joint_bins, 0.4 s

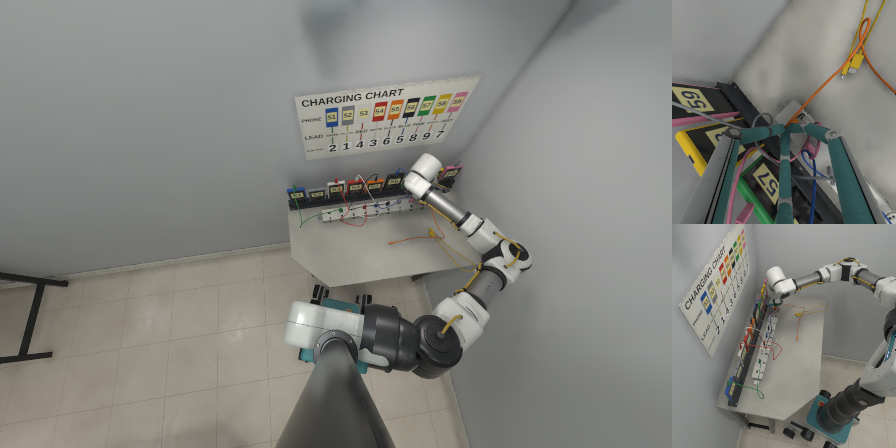R joints 67 44 -78 104 53 -96 -69, 628 -277 85, 21 -27 -94, -55 76 -34, 0, tips 0 -4 200, 5 5 200, -2 4 200. Torso joints 430. Base. Camera 38 3 1079, 35 8 -93, 20 -98 0

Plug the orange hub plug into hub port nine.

128 127 128 128 128 128 128 33 128 128 128 128 128 128 128 128 128 128 128 128 128
